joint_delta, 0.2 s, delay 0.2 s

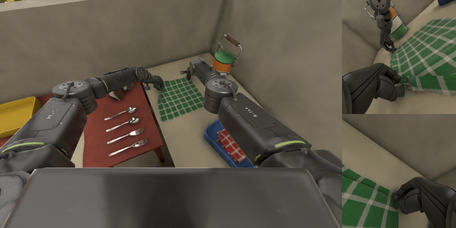R joints 71 -4 -94 5 80 -34 17, 734 -124 813, 1 0 -100, 100 1 1, 0, tips 14 40 101, 20 45 104, 5 46 104, -9 36 47, -18 35 43. L joints 70 23 -95 55 108 -33 -38, 641 77 811, 4 -6 -100, -57 82 -7, 0, tips 14 -36 102, 19 -48 105, 5 -47 104, -8 -36 47, -18 -35 43. Torso joints 728. Base. Head 0 60. Camera 121 1 1381, 50 0 -87, 0 -100 0

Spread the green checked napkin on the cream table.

R501506496512495499511500t500509496i499496498m500494497r500500500l500500500 L496497509485507492483513t499512502i500492501m501491501r500501504l500501505 B500500500 E501500
